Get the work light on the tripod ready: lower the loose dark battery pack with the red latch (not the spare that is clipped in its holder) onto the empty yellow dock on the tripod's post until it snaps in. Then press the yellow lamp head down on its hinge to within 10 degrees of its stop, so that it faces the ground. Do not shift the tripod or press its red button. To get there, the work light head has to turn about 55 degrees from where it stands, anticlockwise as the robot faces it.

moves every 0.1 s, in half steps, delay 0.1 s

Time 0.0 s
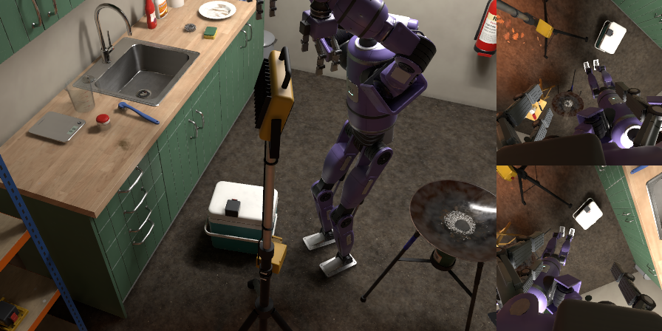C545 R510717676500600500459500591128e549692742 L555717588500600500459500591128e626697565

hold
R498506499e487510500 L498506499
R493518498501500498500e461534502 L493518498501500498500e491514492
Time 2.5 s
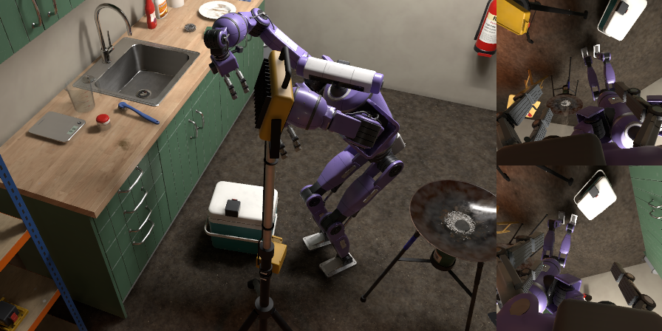C545 R487800666528595512459500591128e510762729 L532798578528595512459500591128e593761549

R493534498501500498500e491538492 L495534497e489538499
R498520499e494524495 L498518499e494524500
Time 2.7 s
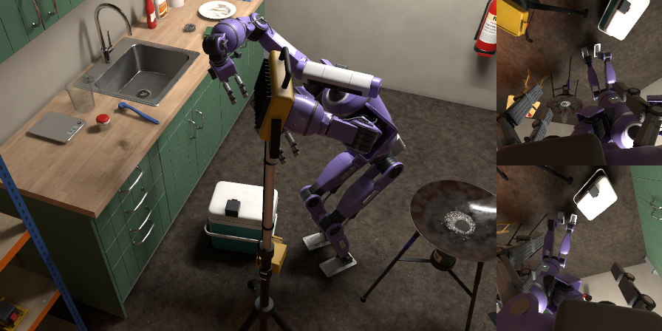C545 R486804665529595513459500591128e509766729 L531803577529595513459500591128e592766549

L500506500e498508499
hold
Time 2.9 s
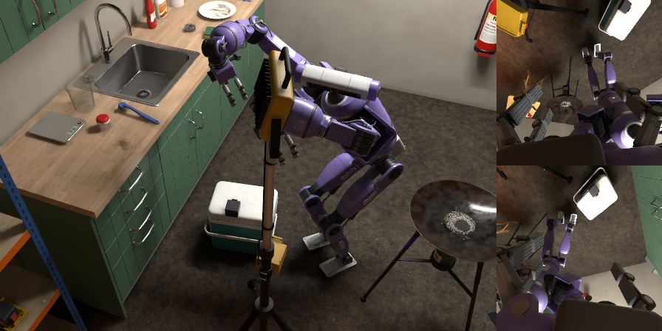C545 R486805665529595513459500591128e509767728 L531803577529595513459500591128e592767549

L500502500502500499500
hold
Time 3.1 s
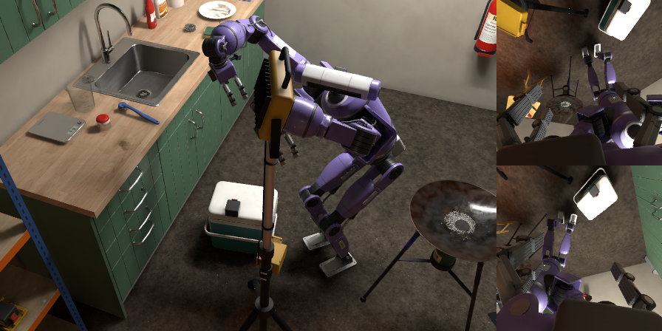C545 R486805665529595513459500591128e509767728 L531803577529595513459500591128e592767549

hold
R500532506499498502500e491524519
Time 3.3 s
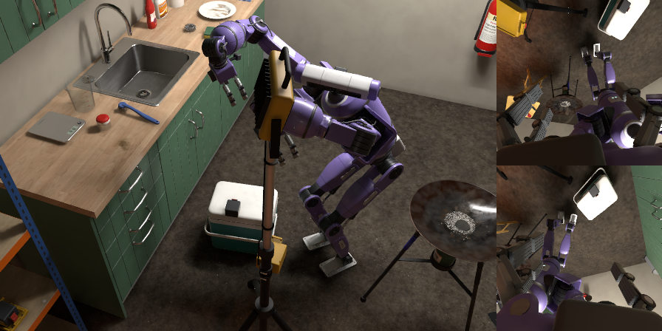C545 R486805665529595513459500591128e509767728 L531803577529595513459500591128e592767549

R500566513495496506500e487542540
R498592520494494508500e489550552
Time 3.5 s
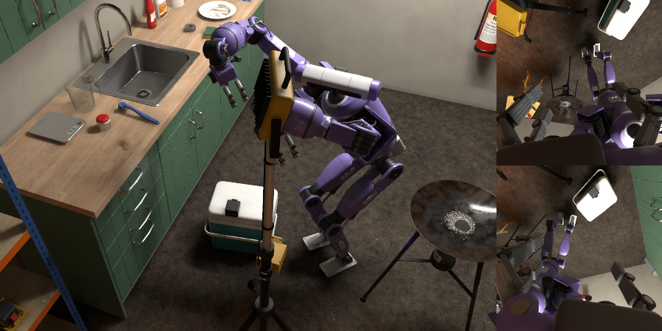C545 R486812667527596512458500591128e507772732 L531803577529595513459500591128e592767549

R498600520493494511500e492554557
R498606520491494513500e499550557
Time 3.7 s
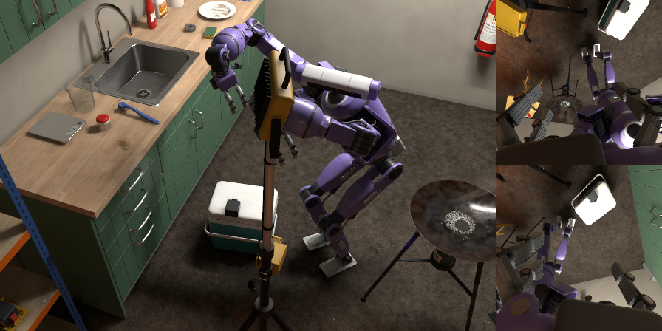C545 R486823669522597510456501590128e506778738 L531803577529595513459500591128e592767549

R498606521491492513500e506542553
R500606521491492511500e509538550
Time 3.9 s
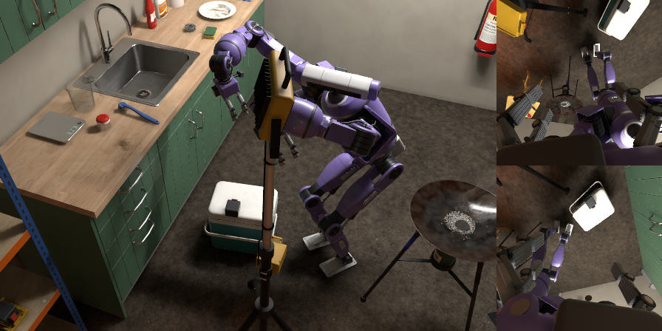C545 R486835671517598508453501588128e506782744 L531803577529595513459500591128e592767549

R498606521491494511500e510538547
R498606521491494513500e511536543
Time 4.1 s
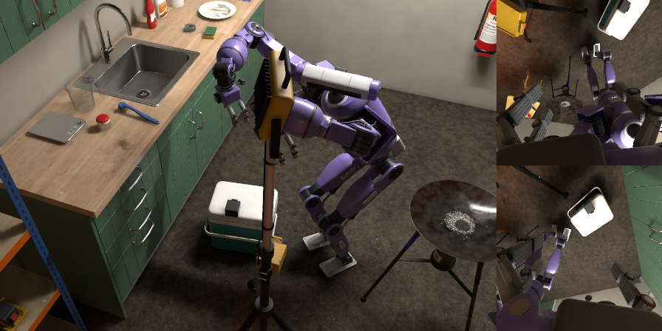C545 R485847673513599505451502587128e507786749 L531803577529595513459500591128e592767549

R498606521491494513500e512536538
R498606520491494513500e511536536
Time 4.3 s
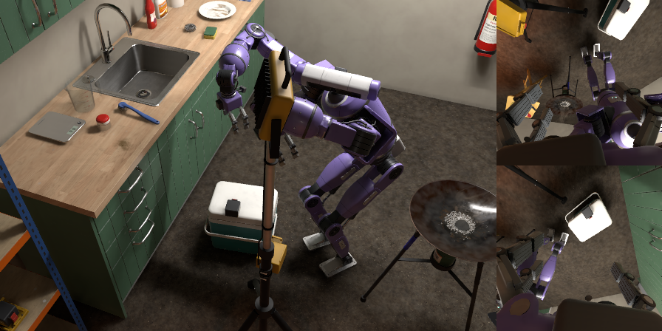C545 R485858676508600503449502586128e508790753 L531803577529595513459500591128e592767549

R498606520491492513500e510536533
R498606521491492513500e511530528
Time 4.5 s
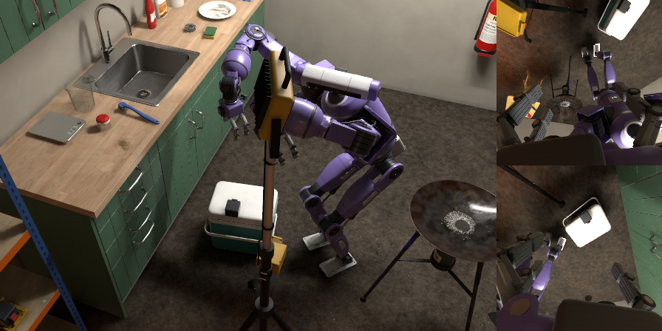C545 R485870678503600500446501584128e509794757 L531803577529595513459500591128e592767549

R498608521491494511500e509528524
R498606521491494511500
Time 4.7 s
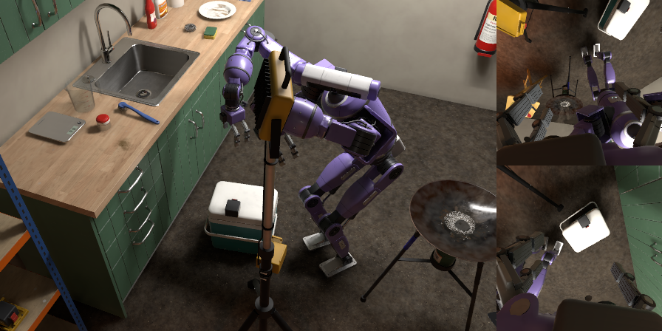C545 R485882680499600497444502583128e510797759 L531803577529595513459500591128e592767549

R498606521491492513500
R498606521491490513500
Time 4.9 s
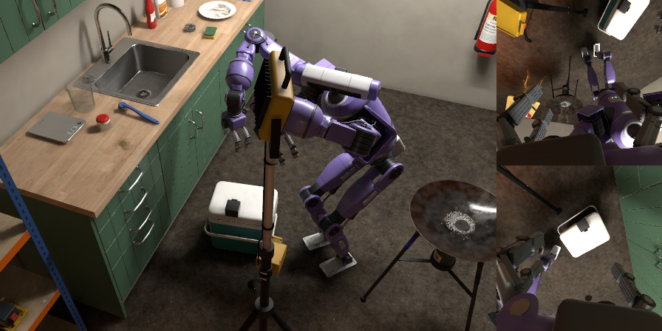C545 R484894682494600494441502581128e510801761 L531803577529595513459500591128e592767549

R498606521491488511500
R498606521489486512500e497526505
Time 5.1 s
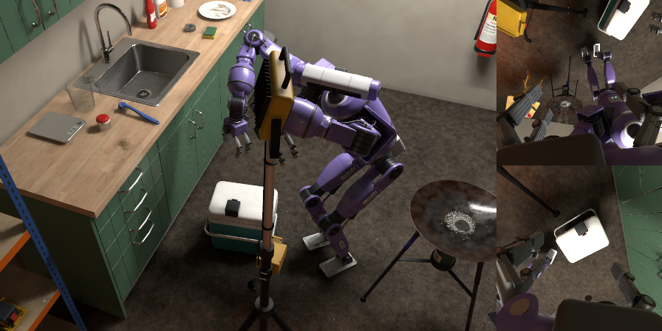C545 R484906685491599490438502578128e510804762 L531803577529595513459500591128e592767549

R498606521489484512500e491524497
R498606521489484512500e489534497
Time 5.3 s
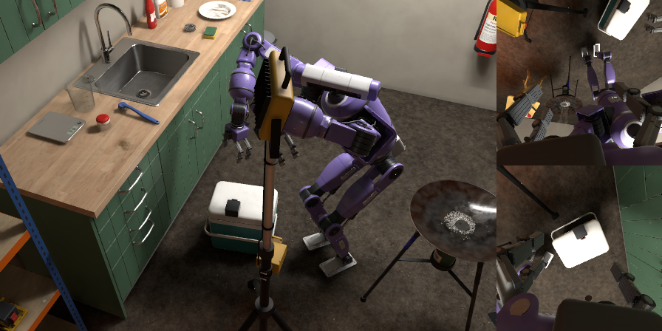C545 R484918687487598485433502574128e509807761 L531803577529595513459500591128e592767549

R496608522488482510500e486544496
R496608522488480510500e483546493
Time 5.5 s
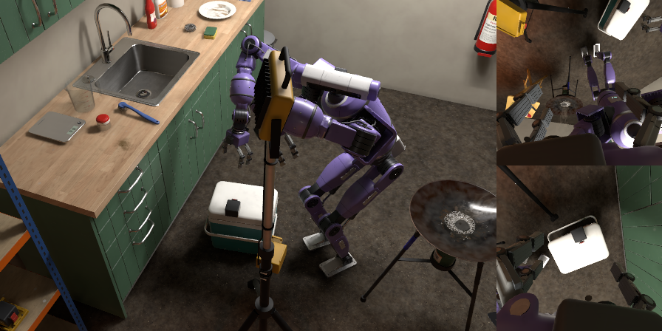C545 R484930689485597480428503569128e507812761 L531803577529595513459500591128e591767549

R496606522486478510500e482552489
R498606521486476510500
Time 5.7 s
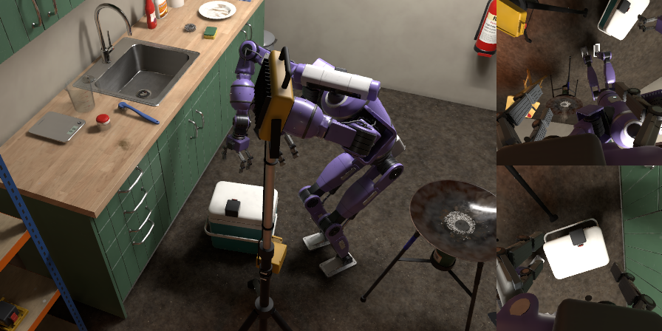C545 R484941691484595474422504563128e505817759 L531803577529595513459500591128e592767549

R496608522488474510500
R496608522488474510500
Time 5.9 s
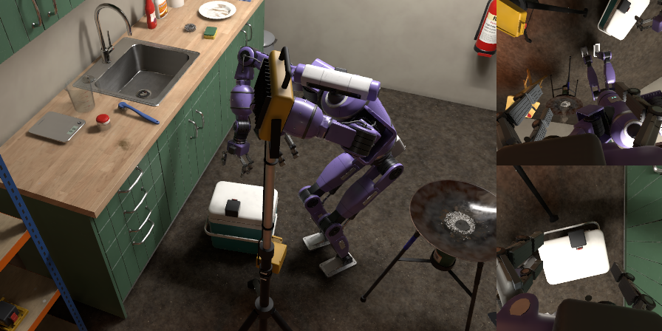C545 R484953693484593468416504554128e504825758 L531803577529595513459500591128e592767549

R496608522486472508500
R496608522486472508500
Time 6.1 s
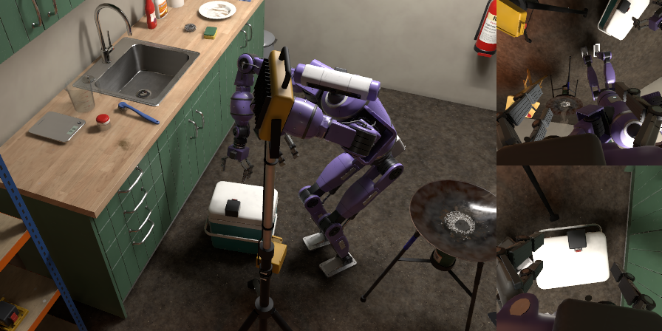C545 R484965695485591462411504545128e504835759 L531803577529595513459500591128e592767549

R496606522486472510500
R497606524488474510500e532606503
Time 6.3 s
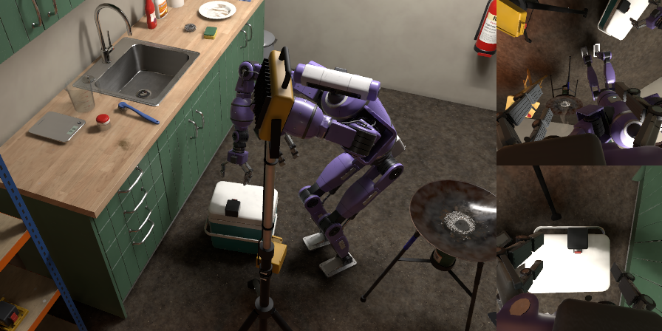C545 R484976697487589455406504534128e507846760 L531803577529595513459500591128e592767549

R497602524488476510500e522598483
R494584514488480510500
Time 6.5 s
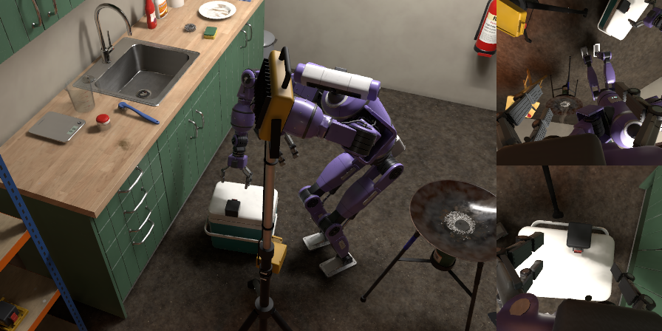C545 R484988700490586450403503524128e509857758 L531803577529595513459500591128e592767549

R497564511494486506500
R496534507497494503500
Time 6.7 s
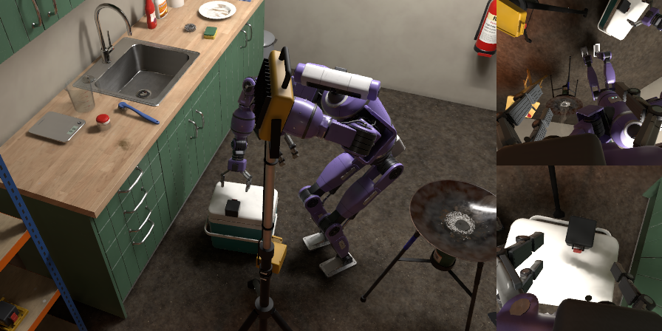C545 R484995701491584446402501518128e510864755 L531803577529595513459500591128e592767549

hold
R498500501501500502500
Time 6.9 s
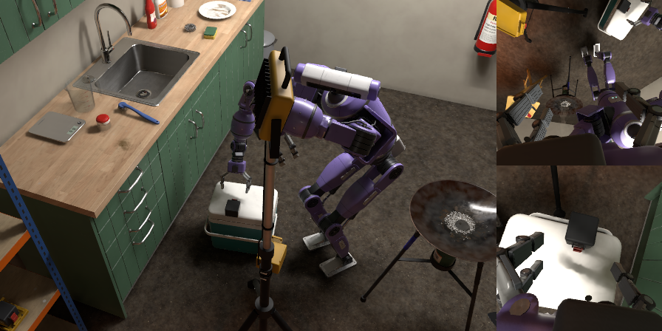C545 R484996702491584446402501517128e511865754 L531803577529595513459500591128e592767549

hold
R497504497502500501480
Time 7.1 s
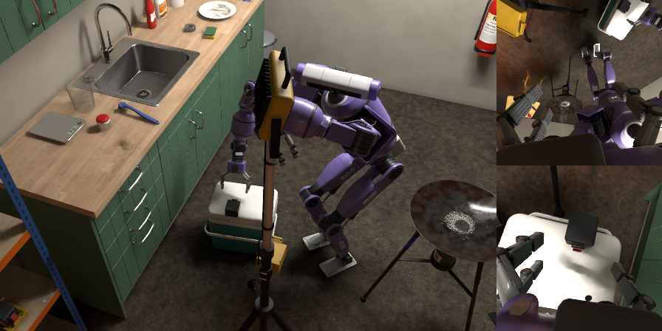C545 R484996702491584446401501517128e511865755 L531803577529595513459500591128e592767549

R495516478
R493528458500502500500
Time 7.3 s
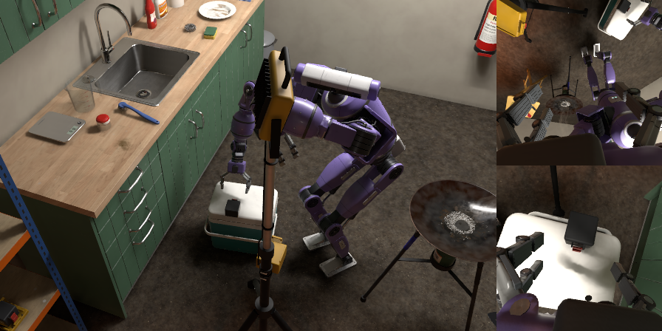C545 R483998700491584447401500517126e511867753 L531803577529595513459500591128e592767549

R492534448
R491534449501502502500
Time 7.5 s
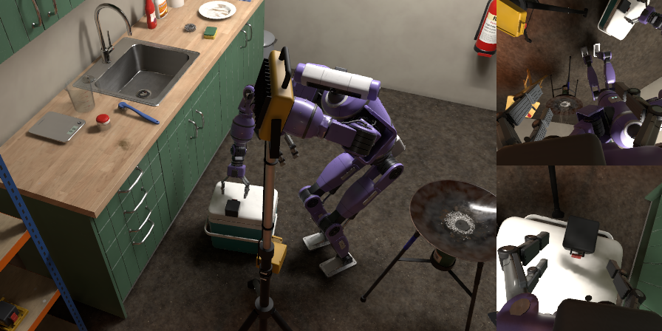C545 R482999694491584446402500518108e510871749 L531803577529595513459500591128e592767549

R493530458
R494526468
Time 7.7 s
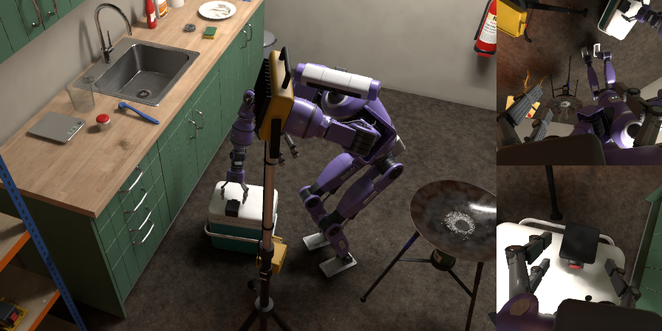C545 R482999689490584447402500518108e510875745 L531803577529595513459500591128e592767549

R494522473e493520462
R494520475e493516464
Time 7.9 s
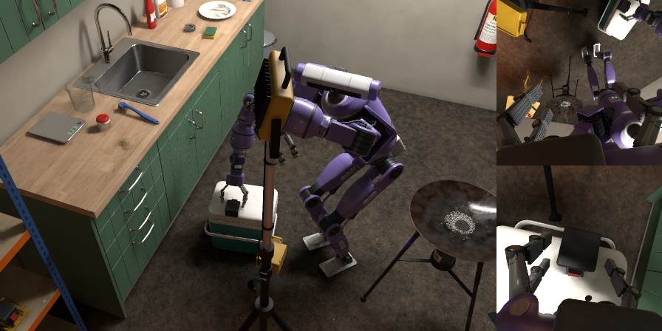C545 R481999686490584446402500518108e510877740 L531803577529595513459500591128e592767549

R495512485e499512482
R501506496
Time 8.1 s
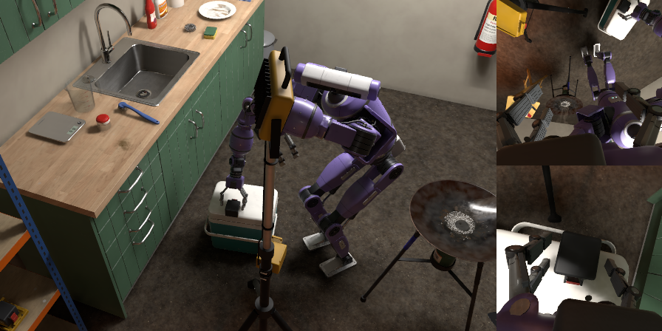C545 R481999684490584447402500518108e510879738 L531803577529595513459500591128e592767549

hold
R500500500502500499460
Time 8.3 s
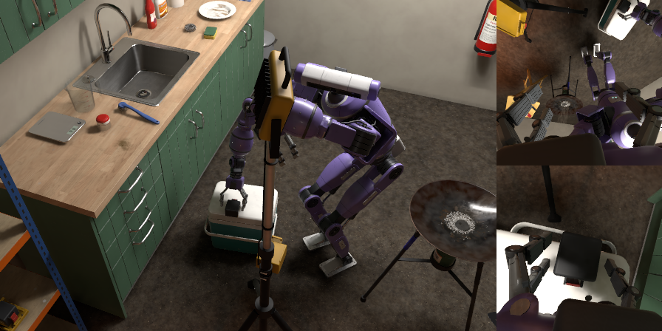C545 R481999684490584447402499518108e510879738 L531803577529595513459500591128e592767549

R500500500502500499460
R500500500500500500460
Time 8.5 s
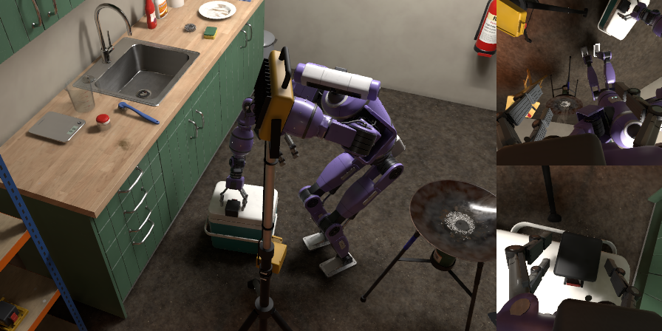C545 R481999684490584447402500519108e509878738 L531803577529595513459500591128e592767549

hold
R500500500500500500460
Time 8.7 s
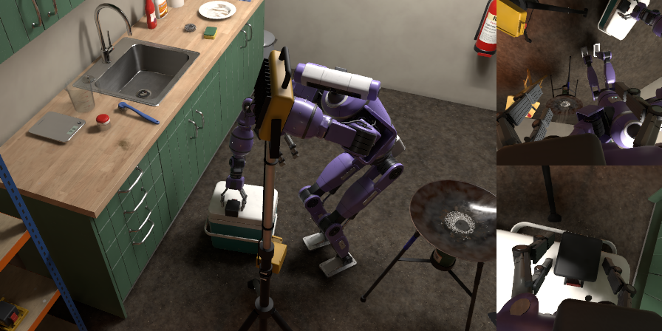C545 R481999684490584447402500519083e509879738 L531803577529595513459500591128e592767549

R500500500500500500460
R498500501500500500490
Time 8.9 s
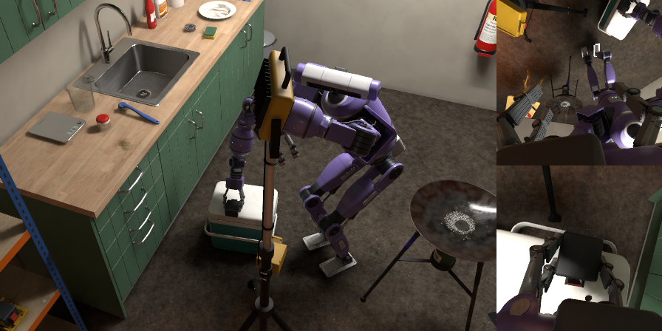C545 R481999684490584447402500519075e509879738 L531803577529595513459500591128e592767549

R498500501500500500490
R498494501500500500490
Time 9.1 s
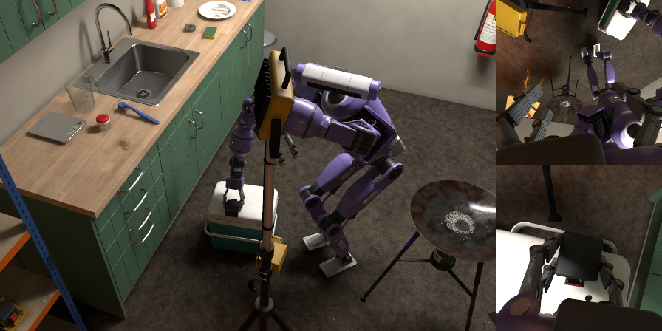C545 R481999684490584447402500518075e509879738 L531803577529595513459500591128e592767549

R500472500
R499446498
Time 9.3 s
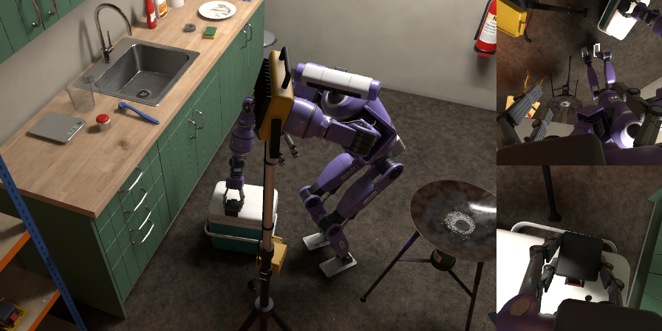C545 R481999684490585447402500518075e509877739 L530803577529595513459500591128e592767549

R498438499
R500444500
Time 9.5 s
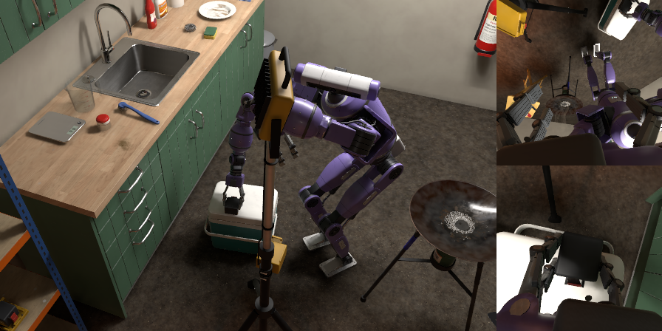C545 R481999684489585448402499519075e507871743 L531803577529595513459500591128e592767549

R502466499
hold
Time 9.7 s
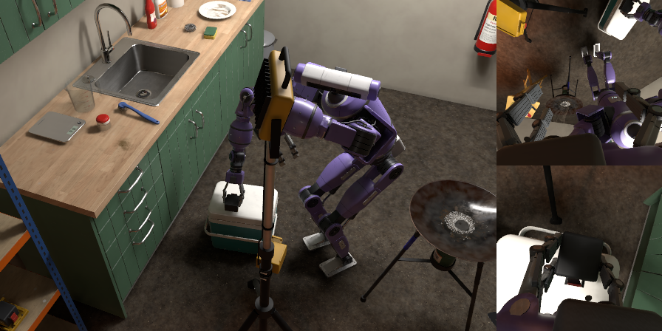C545 R481997684490585448402500519075e506867745 L531803577529595513459500591128e592767549

hold
hold
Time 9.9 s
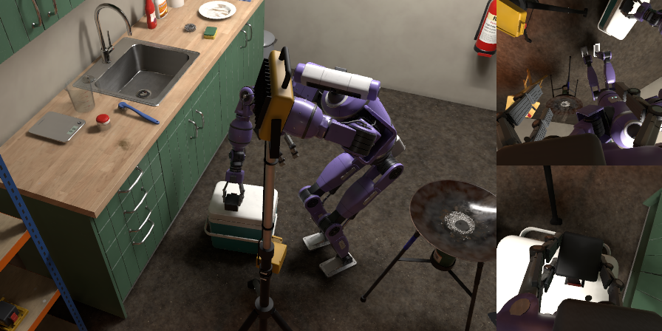C545 R481997684490584447402500518075e506867745 L531803577529595513459500591128e592767549

R501496502
hold
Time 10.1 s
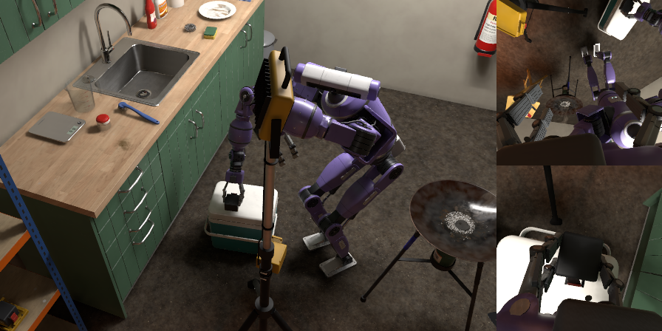C545 R481997684490584447402500518075e506867745 L531803577529595513459500591128e592767549

hold
hold
R499478484 L502500485495500510500
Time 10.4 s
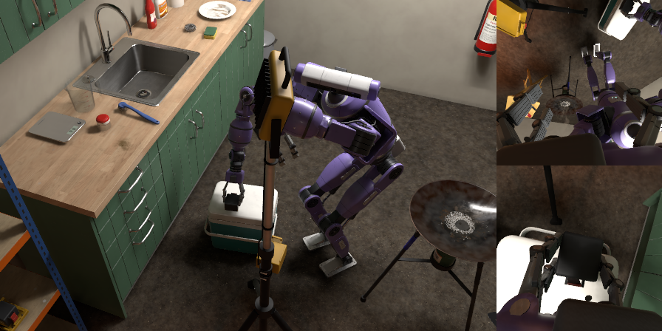C545 R481997684490584447402500518075e506867745 L531803577529595513459500591128e592767549

R501458462 L501500470487498521500e530518476
R501438441498502501500 L504498459485498527500e536532466
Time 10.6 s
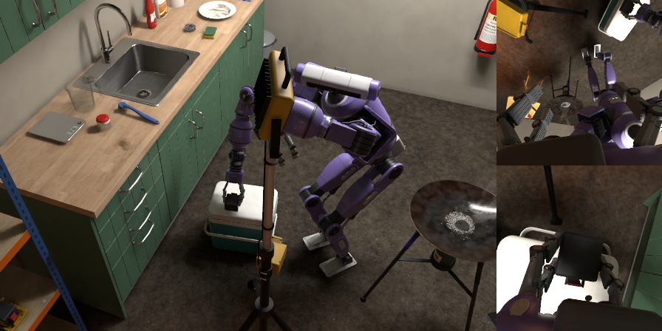C545 R481994682490584447402500519075e505865746 L531803575524596510459501591128e595769546

R502428432498502501500 L502498453485498532500e541538464
R501422427498502501500 L502494451483498532500e542538466
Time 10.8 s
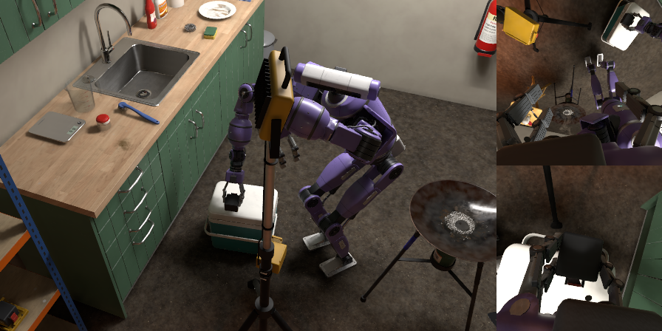C545 R481987675489584447402499520075e503861746 L531803570514599505458501591128e599773542

R502420424498502501500 L502490451483498532500e541538469
R501420422498504501500 L502484451483496532500e540536473
